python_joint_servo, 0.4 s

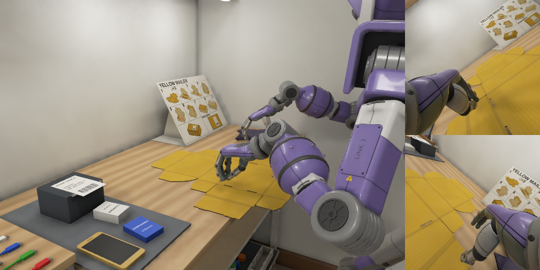R joints 43 44 -15 117 44 -74 14, 502 -223 846, 2 6 -100, 95 30 4, 67, tips 15 5 124, 21 88 125, 4 88 125, -12 89 121. L joints 32 40 -33 136 -4 -72 49, 452 143 834, 31 -3 -95, -95 4 -32, 0, tips 14 -42 122, 22 -51 126, 4 -50 125, -12 -51 122. Torso joints 397. Base. Camera 84 930 1214, 48 -83 -28, -86 -50 0
right.servo_j([0.759, 0.763, -0.256, 2.043, 0.764, -1.285, 0.247])
right.gripper.move(0.067)
right.move_thumb(0.015, 0.005, 0.124)
right.move_index(0.021, 0.088, 0.125)
right.move_middle(0.004, 0.088, 0.125)
right.move_ring(-0.012, 0.089, 0.121)
left.servo_j([0.553, 0.690, -0.569, 2.368, -0.072, -1.250, 0.863])
left.gripper.move(0.000)
left.move_thumb(0.014, -0.042, 0.122)
left.move_index(0.022, -0.051, 0.126)
left.move_middle(0.004, -0.050, 0.125)
left.move_ring(-0.012, -0.051, 0.122)
torso.move(0.397)
base.move(0.000, 0.000, 0.000)

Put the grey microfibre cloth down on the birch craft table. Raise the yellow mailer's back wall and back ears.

right.servo_j([0.789, 0.802, -0.236, 1.779, 1.174, -1.013, -0.321])
right.move_middle(0.004, 0.087, 0.125)
right.move_ring(-0.013, 0.088, 0.122)
left.servo_j([0.354, 0.522, -0.796, 2.388, -0.650, -1.111, 0.957])
left.move_thumb(0.014, -0.043, 0.122)
left.move_index(0.022, -0.050, 0.125)
left.move_middle(0.004, -0.049, 0.125)
left.move_ring(-0.012, -0.052, 0.122)
